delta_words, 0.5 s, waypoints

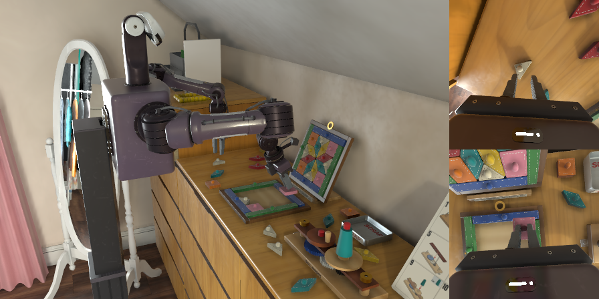R 221 637 1327, 40 91 15, 36 0 -93, 13. L -40 662 1749, 0 100 0, 78 0 -63, 29. Base. Camera 1759, -1 35 94, 100 2 0

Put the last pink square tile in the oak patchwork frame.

R left 11 down 36 away 10 tipaway 0 close 13 L left 4 down 20 away 15 ccw 2 B500500500
